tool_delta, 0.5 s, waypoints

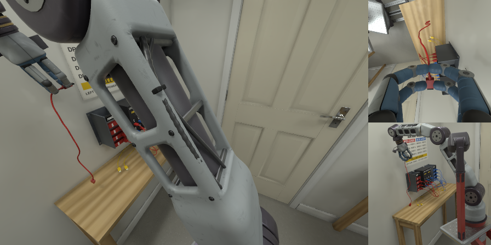R -381 121 402, 20 94 28, -81 0 58, 0, tips 18 -7 131, 18 5 131, -18 14 131, -18 -13 130. Base. Camera 1414, 0 51 86, 100 0 0

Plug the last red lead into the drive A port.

R501498508500500500500t500518485i500473477m500473481r500526481
